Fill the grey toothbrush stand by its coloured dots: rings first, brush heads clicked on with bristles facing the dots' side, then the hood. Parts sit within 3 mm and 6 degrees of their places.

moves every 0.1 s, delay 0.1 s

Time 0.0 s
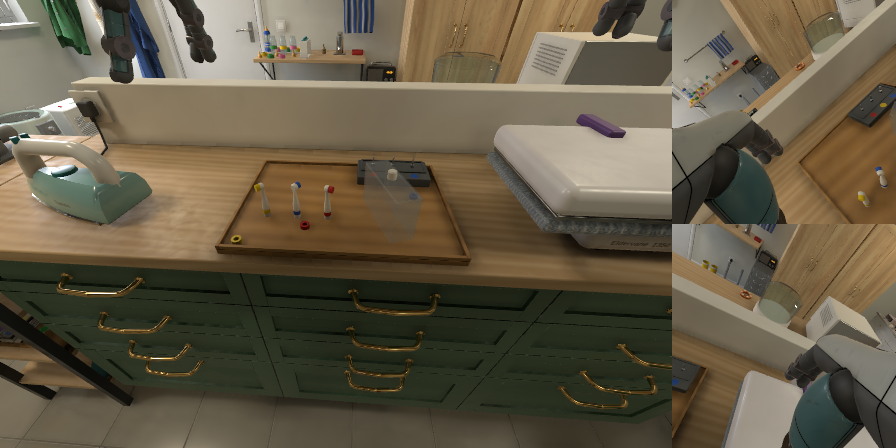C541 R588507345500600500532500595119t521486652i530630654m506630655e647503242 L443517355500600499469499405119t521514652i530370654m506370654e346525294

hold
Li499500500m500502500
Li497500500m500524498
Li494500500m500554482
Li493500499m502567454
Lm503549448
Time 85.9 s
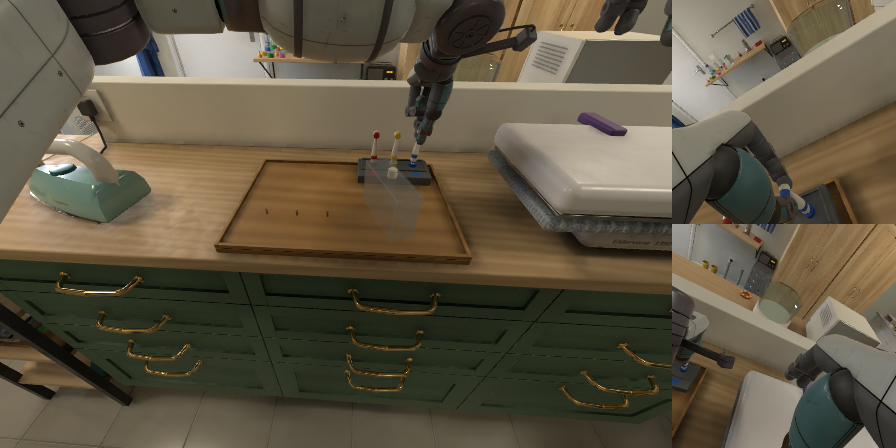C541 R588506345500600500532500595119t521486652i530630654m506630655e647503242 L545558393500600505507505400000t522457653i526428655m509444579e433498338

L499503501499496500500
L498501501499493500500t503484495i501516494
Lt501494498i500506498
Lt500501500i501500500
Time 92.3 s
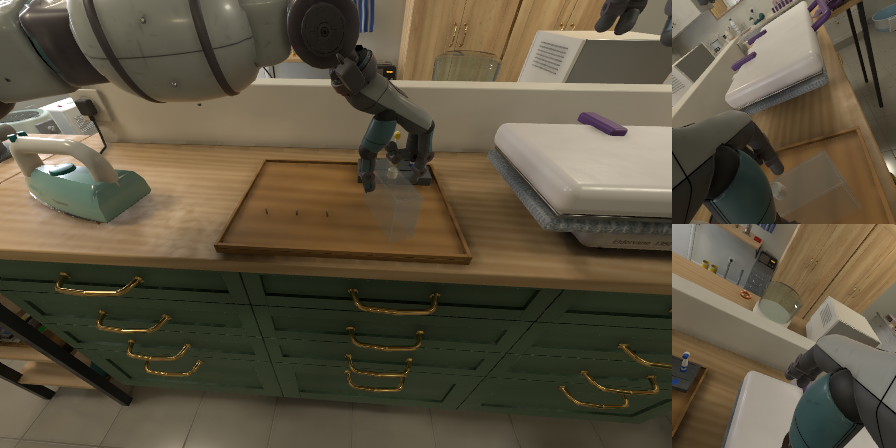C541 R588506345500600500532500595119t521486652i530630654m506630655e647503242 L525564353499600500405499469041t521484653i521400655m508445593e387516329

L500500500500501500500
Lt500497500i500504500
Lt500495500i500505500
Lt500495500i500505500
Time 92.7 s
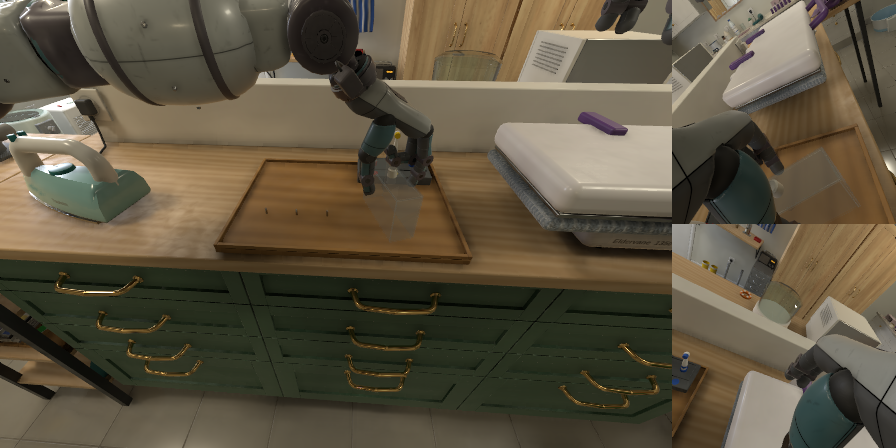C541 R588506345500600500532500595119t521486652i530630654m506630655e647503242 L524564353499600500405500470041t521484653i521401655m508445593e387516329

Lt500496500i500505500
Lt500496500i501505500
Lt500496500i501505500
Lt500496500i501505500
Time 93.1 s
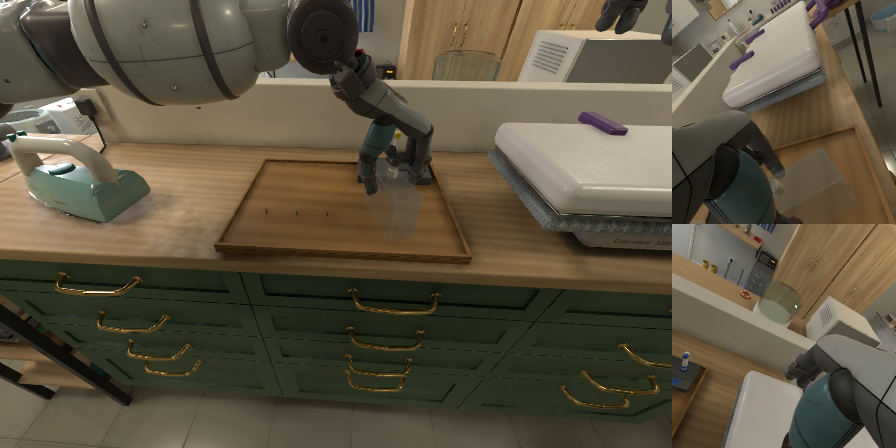C541 R588506345500600500532500595119t521486652i530630654m506630655e647503242 L524564353499600500405500470032t521479654i522407655m508445593e387516329

Lt500496500i500505500
Lt500495500i500505500
Lt500498500i500501500
Lt500495499i500504499m500500498
Lt501492498i501508498m500501496
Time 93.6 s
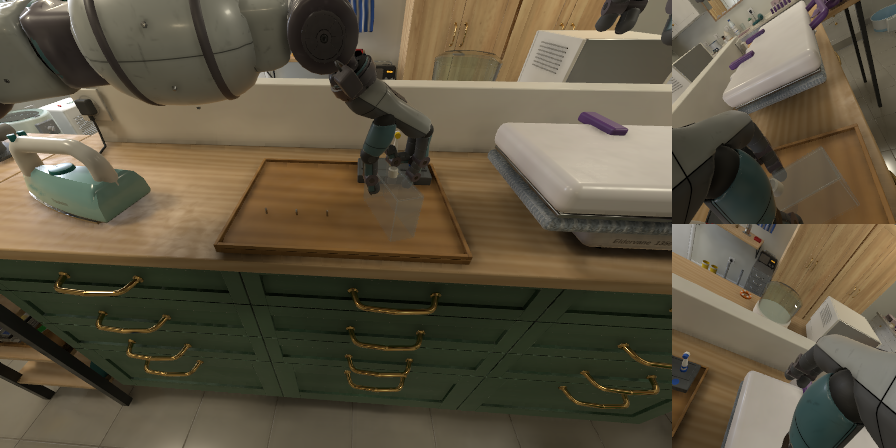C541 R588506345500600500532500595119t521486652i530630654m506630655e647503242 L524564353499600500405500470026t521475654i522412655m508445593e387516329

Lt501491498i501509498
Lt501490498i502510498m500500496
Li501509499m500500496
Lm500500496
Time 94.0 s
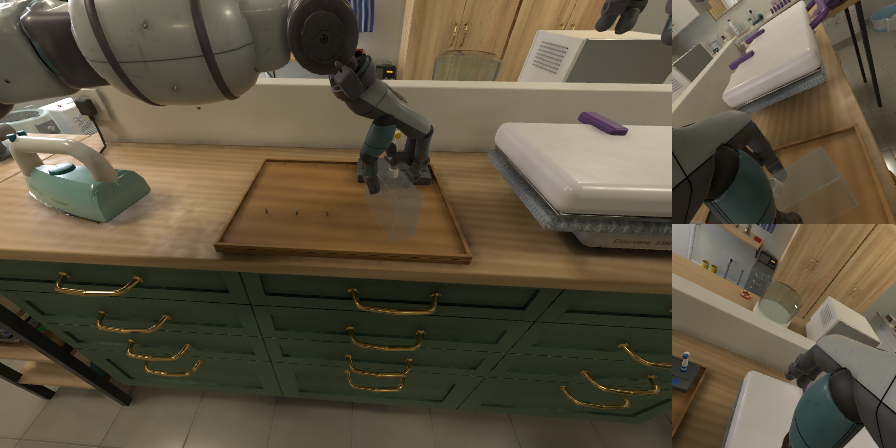C541 R588506345500600500532500595119t521486652i530630654m506630655e647503242 L524564353499600500405500470025t521474653i523413654m509446588e387516329

Lm500500496
L500499500
L500494500i501510498m500500496
L500488500
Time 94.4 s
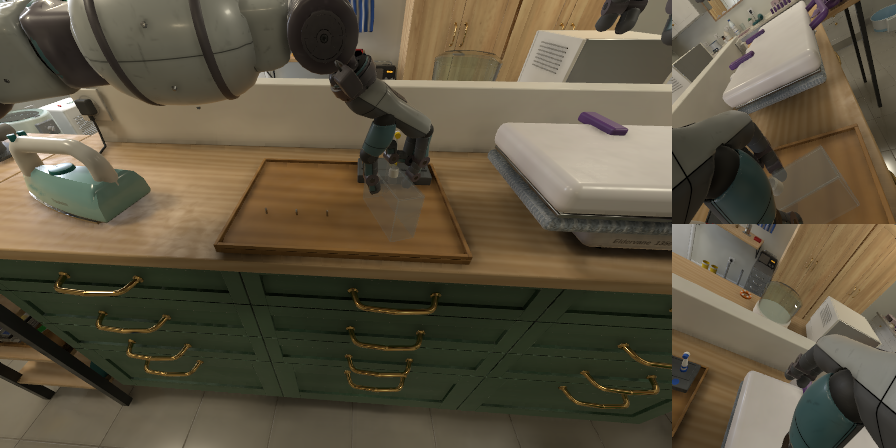C541 R588506345500600500532500595119t521486652i530630654m506630655e647503242 L524564353499600500405500470025t521474653i522412655m509446583e387516329

L500484500t500491499m500500497
L500485499m500499498
L500491499
hold
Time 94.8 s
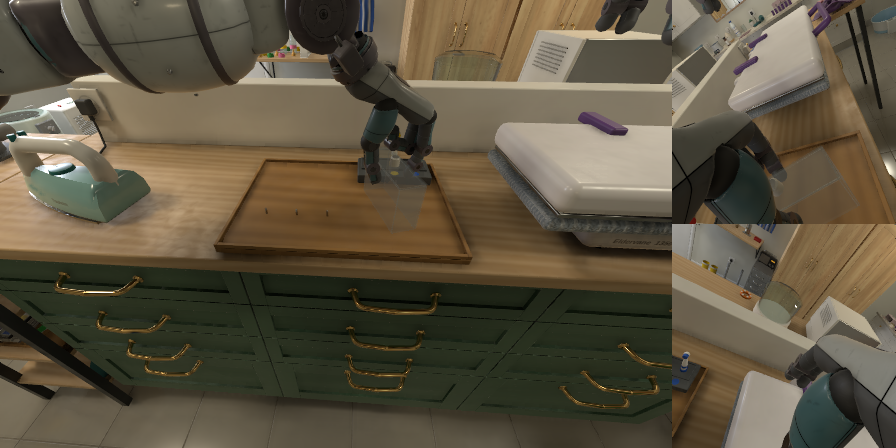C541 R588506345500600500532500595119t521486652i530630654m506630655e647503242 L524558352500600500405500470025t521474653i522413655m509445580e387515329

L500500501
hold
hold
L500487501500494500500
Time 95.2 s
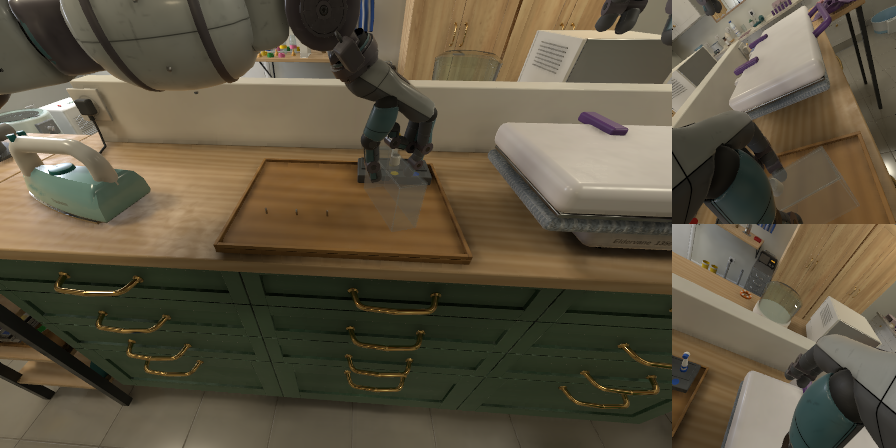C541 R588506345500600500532500595119t521486652i530630654m506630655e647503242 L524558353499600500405500470025t521474653i522413655m509445579e387514329

L501475505500487500500e504481497
L504462515500480500500e508472497
L506461527500474500500e516469499
L508464538500465500500e524467501
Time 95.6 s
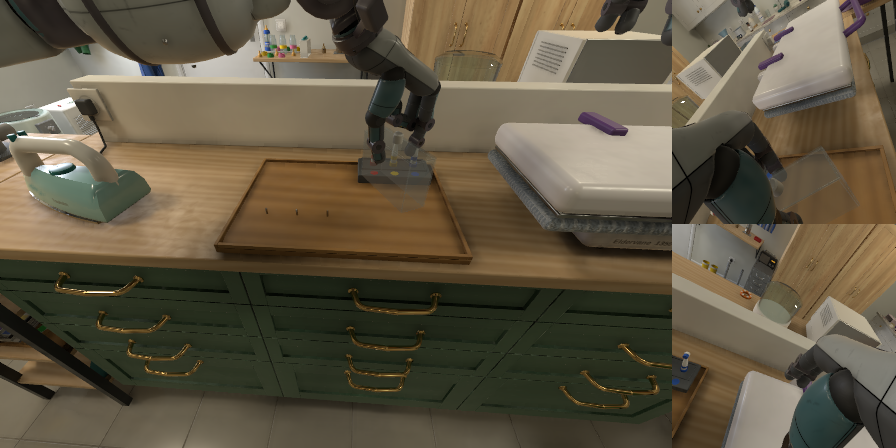C541 R588506345500600500532500595119t521486652i530630654m506630655e647503242 L525548357500600500413500451025t521474653i522413655m509445579e389508328

L509473545500458500500e533474506
L511479550501456500500e541484512
L512483553501458500500e547486513
L511487552501460501500e549480509
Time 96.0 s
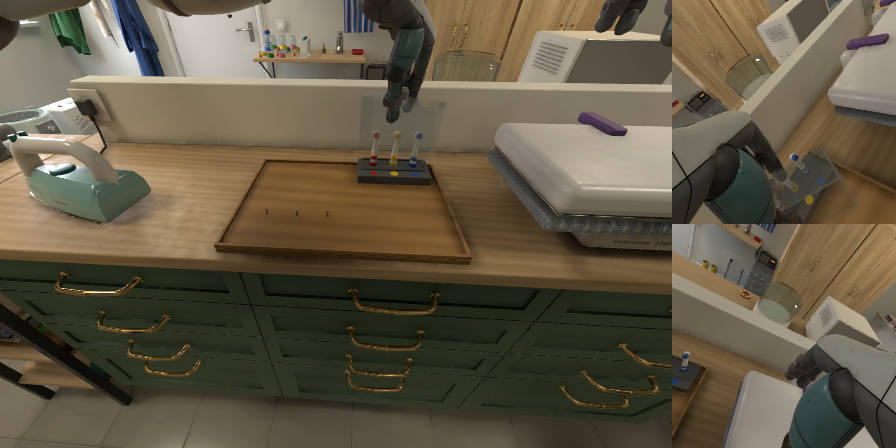C541 R588506345500600500532500595119t521486652i530630654m506630655e647503242 L529537375500600499452499412025t521474653i522413655m509445579e401499331

L509490547501462501500
L508495537501473501500
L506501528501485501500
L502503517502494501500
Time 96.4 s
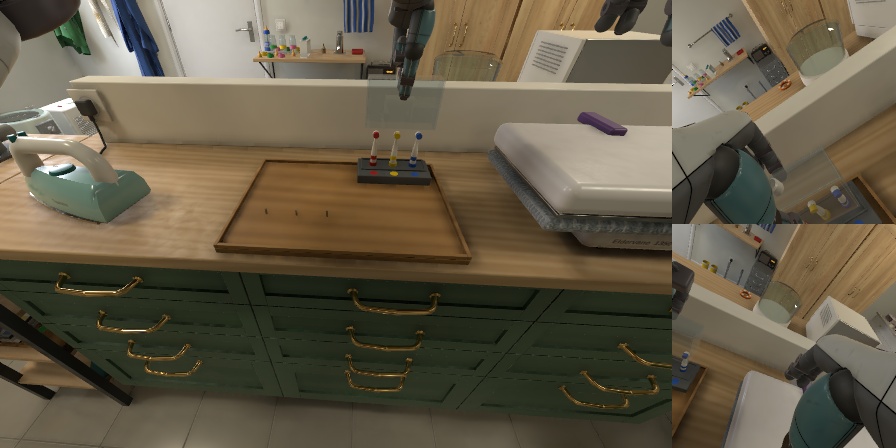C541 R588506345500600500532500595119t521486652i530630654m506630655e647503242 L532534392500600498494498400025t521474653i522413655m509445579e418493334

hold
L500500500
hold
hold
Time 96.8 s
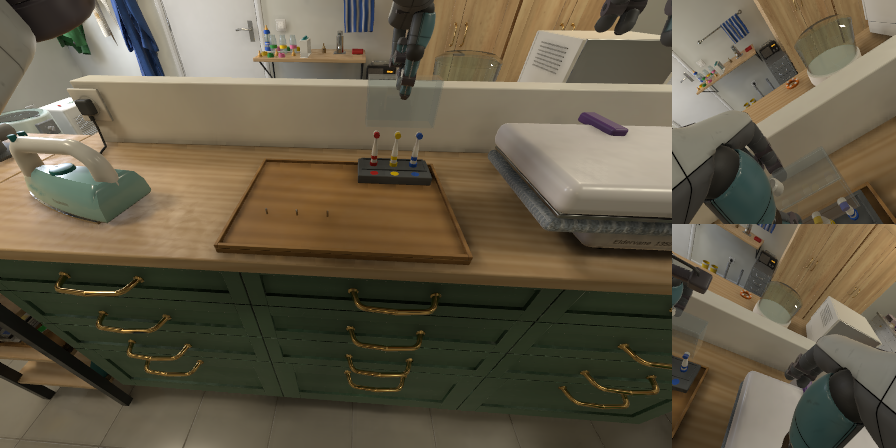C541 R588506345500600500532500595119t521486652i530630654m506630655e647503242 L533534395499600500497500400025t521474653i522413655m509445579e422493334

hold
L500507502499500500500
L500513503499500499500
L500521502e498508503
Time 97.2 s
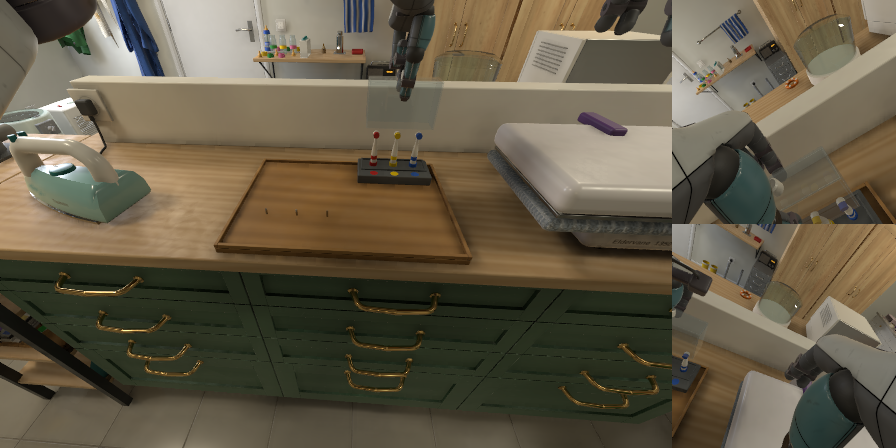C541 R588506345500600500532500595119t521486652i530630654m506630655e647503242 L533536395499600499497499400025t521474653i522413655m509445579e422493335

L500524501e498508503
L500526499e499508503
L500525499501500500500
L500523498503499501500
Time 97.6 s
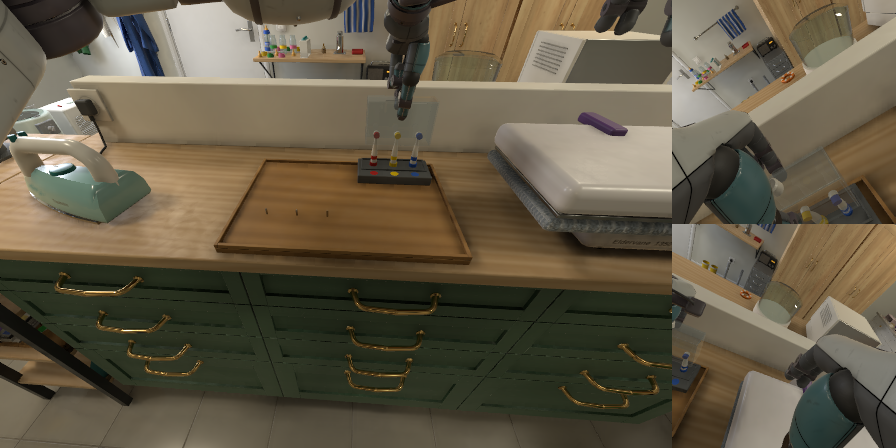C541 R588506345500600500532500595119t521486652i530630654m506630655e647503242 L533544396500600499497499400025t521474653i522413655m509445579e421497336

L500521497505500502500
L500518495506500502500
L500516496506500502500
L500512498
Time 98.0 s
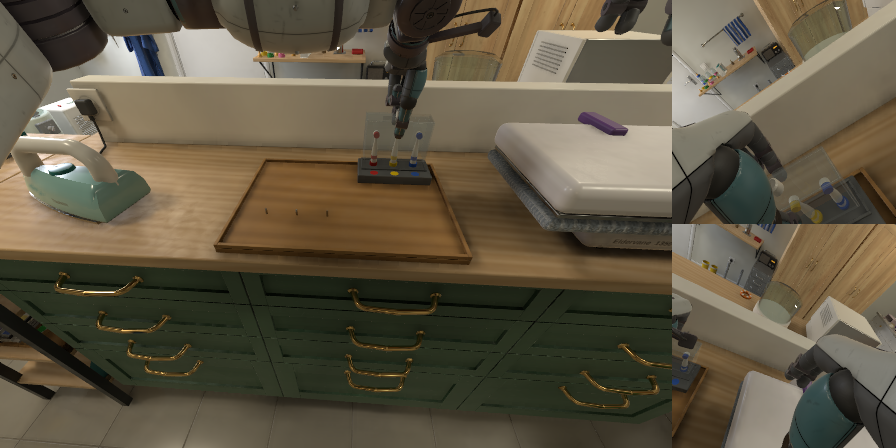C541 R588506345500600500532500595119t521486652i530630654m506630655e647503242 L533554395498600506497506400025t521474653i522413655m509445579e420500337

L500508499e501499500
L500505500
hold
L500502498
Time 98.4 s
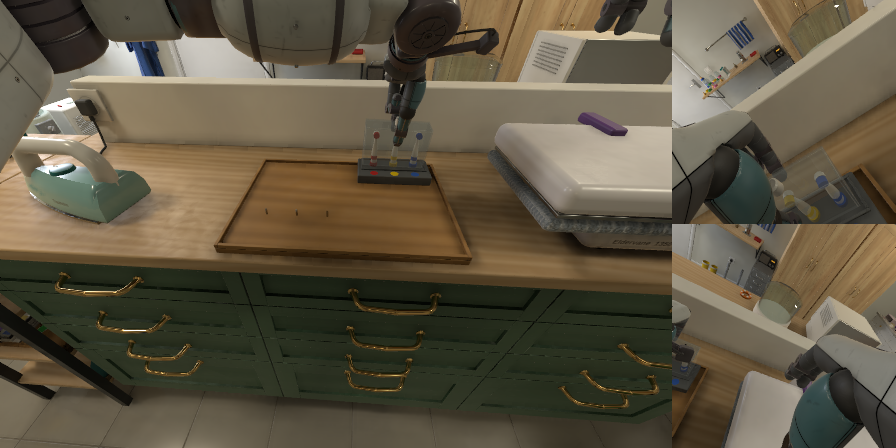C541 R588506345500600500532500595119t521486652i530630654m506630655e647503242 L533557394497600508497508400025t521474653i522413655m509445579e420500337

L500500497
L501500496
L503500496
L504500497
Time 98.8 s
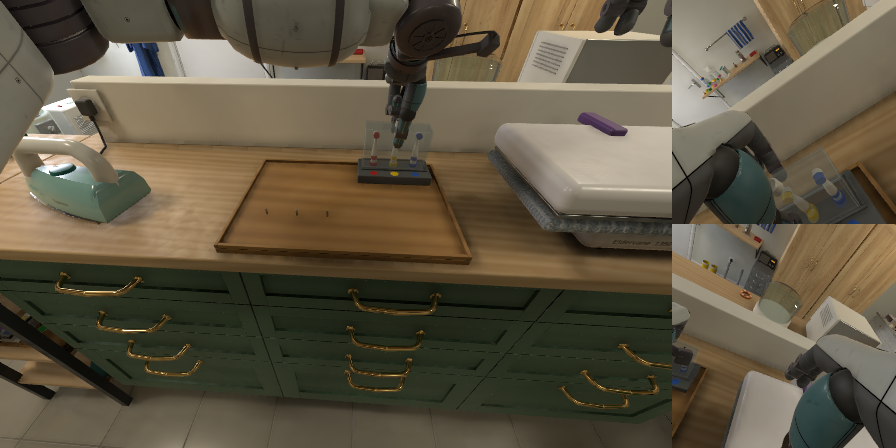C541 R588506345500600500532500595119t521486652i530630654m506630655e647503242 L533558393497600508497508400025t521474653i522413655m509445579e420500337

L504501499
L503502502497500499500
L501504505495500498500
L498505507493500498500
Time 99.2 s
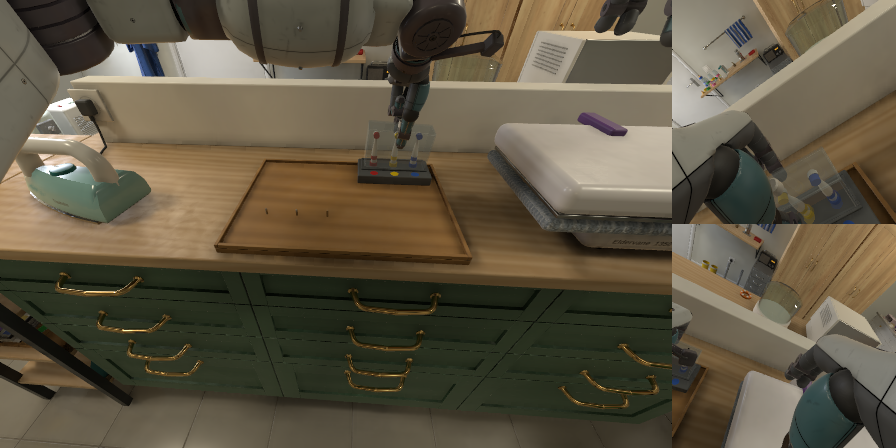C541 R588506345500600500532500595119t521486652i530630654m506630655e647503242 L534558393498600506498506400025t521474653i522412655m509445579e422501338

L497506506493500498500
L498505505
L499503503498501499500
L499503502
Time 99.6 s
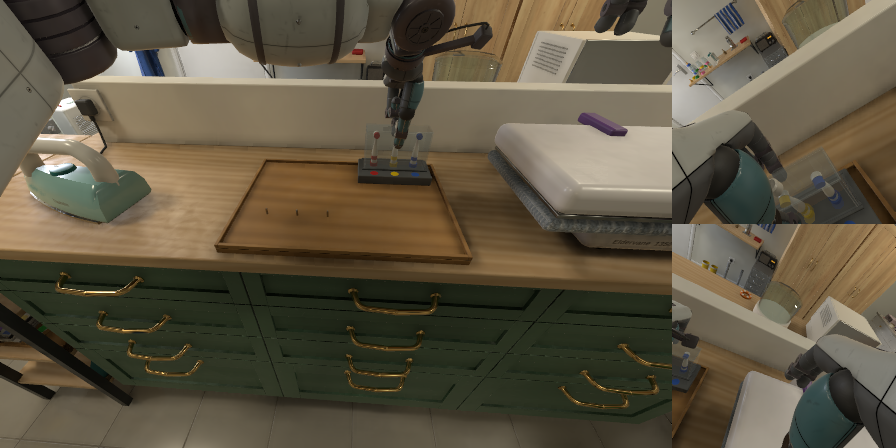C541 R588506345500600500532500595119t521486652i530630654m506630655e647503242 L533559395500600499498499400025t520474653i522413655m509445579e421503338

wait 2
L500502501
L500501501t501492499i501507499m500499499
Lt500497500i500502500m500500499
L500501501t500501500i500499500m500501500
Lm500501501
